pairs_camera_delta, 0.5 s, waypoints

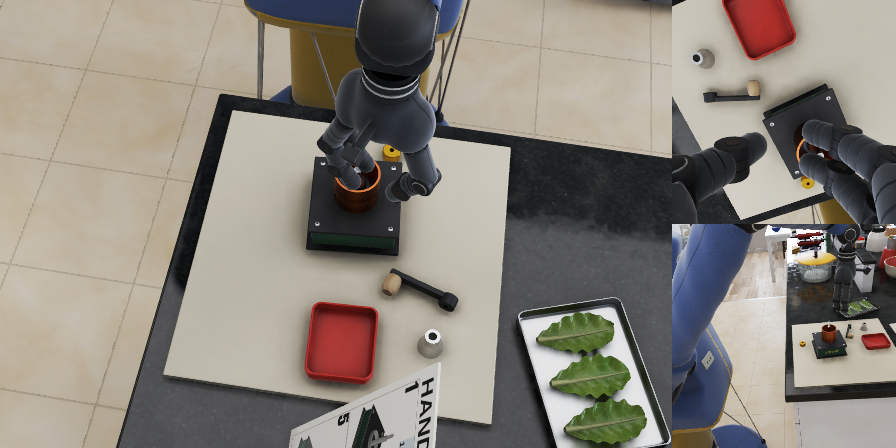R 48 -54 1111, -3 50 87, -84 -49 25, 28, tips 0 -26 177, 15 24 178, -15 24 178. Camera 1122, 2 -51 -86

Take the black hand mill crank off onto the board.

position x=+24 y=+120 z=+85 rotation rx=+0.0 ry=-13.1 rz=-23.2 grip=+1 index index_x=+0 index_y=+0 index_z=+0 middle middle_x=+0 middle_y=+0 middle_z=+0
